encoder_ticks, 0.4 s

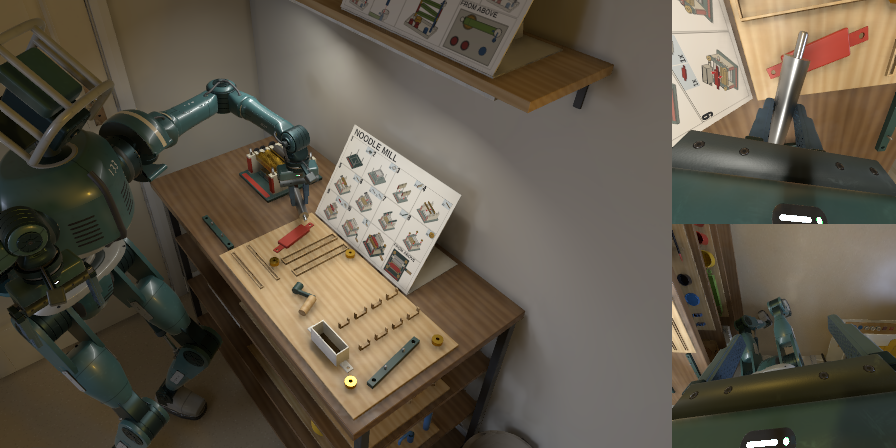R joints 129 70 -90 129 -55 109 -100, 282 -266 1114, -1 0 -100, -26 -97 0, 110. L joints 66 86 -71 108 -93 86 -30, 375 446 894, 0 0 -100, -78 -63 0, 27. Torso joints 361. Base. Camera 961 -627 1854, -30 69 -65, 92 40 0
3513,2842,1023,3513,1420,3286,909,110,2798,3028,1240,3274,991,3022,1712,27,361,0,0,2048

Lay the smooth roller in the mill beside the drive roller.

3513,2843,1024,3514,1420,3286,909,110,2801,3035,1244,3270,1000,3031,1707,0,361,0,0,2048
